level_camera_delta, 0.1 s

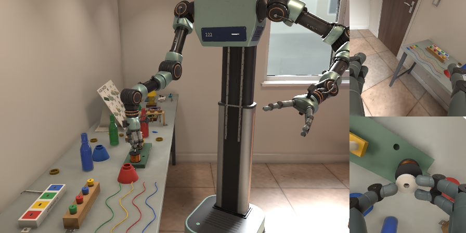R -195 488 1175, 0 100 0, 51 0 -86, 24, tips 0 -23 130, 12 19 131, -12 17 130. L 367 277 887, -79 29 -54, -61 -32 73, 126, tips 0 75 145, 12 -74 147, -12 -74 147. Base. Camera 577, -1 28 96, 100 2 0

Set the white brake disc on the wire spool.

R500503499501500511485t500505498i500495498m500497499 L500500500500500500500 B500500500
